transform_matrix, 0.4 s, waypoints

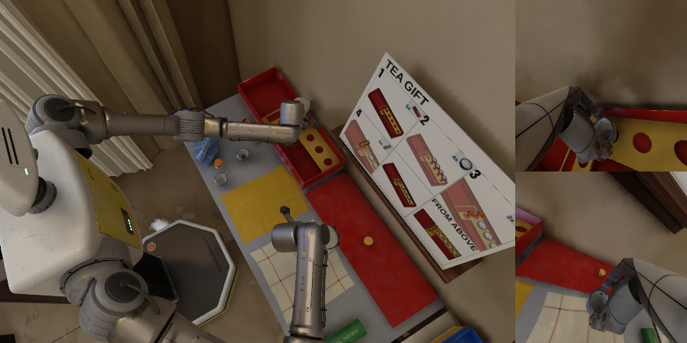R 580 -288 132, 0 -1 -100, 94 -34 0, 27, tips 13 19 134, 16 76 136, 7 49 68, -11 46 60. L 786 143 76, 0 0 -100, -76 -65 0, 27, tips 13 -19 134, 17 -77 135, 7 -49 68, -11 -47 60. Base. Camera 364 -401 1169, 14 37 -92, 88 -48 -6
right matrix: 0.338 0.941 0.002 0.580 0.941 -0.338 -0.007 -0.288 -0.006 0.004 -1.000 0.132; gripper: 0.027; thumb: 0.013 0.019 0.134; index: 0.016 0.076 0.136; middle: 0.007 0.049 0.068; ring: -0.011 0.046 0.060
left matrix: 0.648 -0.762 -0.003 0.786 -0.762 -0.648 0.001 0.143 -0.002 0.002 -1.000 0.076; gripper: 0.027; thumb: 0.013 -0.019 0.134; index: 0.017 -0.077 0.135; middle: 0.007 -0.049 0.068; ring: -0.011 -0.047 0.060
base: 0.000 0.000 0.000

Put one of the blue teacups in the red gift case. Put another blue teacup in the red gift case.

right gripper: 0.012; thumb: 0.010 0.034 0.131; index: 0.018 0.062 0.132; middle: 0.007 0.048 0.068
left matrix: 0.649 -0.761 -0.003 0.788 -0.761 -0.649 0.001 0.143 -0.003 0.002 -1.000 0.073; gripper: 0.012; thumb: 0.013 -0.034 0.131; index: 0.019 -0.064 0.133
base: 0.000 0.000 0.001
